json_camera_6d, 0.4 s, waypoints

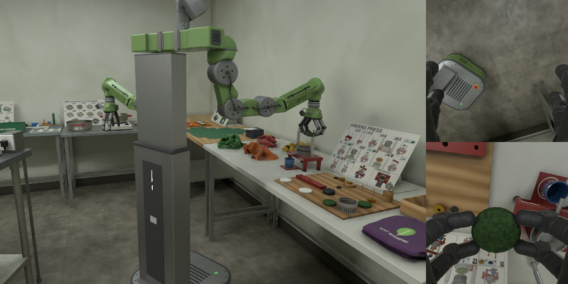R 516 -33 1635, -1 98 20, -50 -18 84, 39, tips 18 -29 131, 18 26 130, -18 26 131, -18 -28 130. L -630 -97 1930, -1 98 21, 8 -21 97, 126, tips 18 74 147, 18 -74 147, -18 -74 147, -18 74 147. Base. Camera 530, 1 -98 -22
{"right": {"position": [0.516, -0.033, 1.635], "rotation": [-0.864, 0.090, -0.496, -0.504, -0.183, 0.844], "gripper": 0.039, "thumb": [0.018, -0.029, 0.131], "index": [0.018, 0.026, 0.130], "middle": [-0.018, 0.026, 0.131], "ring": [-0.018, -0.028, 0.130]}, "left": {"position": [-0.630, -0.097, 1.930], "rotation": [-0.997, -0.028, 0.071, 0.075, -0.213, 0.974], "gripper": 0.126, "thumb": [0.018, 0.074, 0.147], "index": [0.018, -0.074, 0.147], "middle": [-0.018, -0.074, 0.147], "ring": [-0.018, 0.074, 0.147]}, "base": [0.000, 0.000, 0.000]}

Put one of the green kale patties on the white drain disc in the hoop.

{"right": {"position": [0.531, -0.082, 1.734], "rotation": [-0.594, 0.163, -0.788, -0.804, -0.134, 0.579], "gripper": 0.024, "thumb": [0.018, -0.026, 0.131], "index": [0.018, 0.022, 0.129], "middle": [-0.018, 0.022, 0.129], "ring": [-0.018, -0.024, 0.129]}, "left": {"position": [-0.630, -0.097, 1.930], "rotation": [-0.997, -0.028, 0.071, 0.075, -0.214, 0.974], "gripper": 0.126, "thumb": [0.018, 0.074, 0.147], "index": [0.018, -0.074, 0.147], "middle": [-0.018, -0.074, 0.147], "ring": [-0.018, 0.074, 0.147]}, "base": [0.000, 0.000, 0.000]}
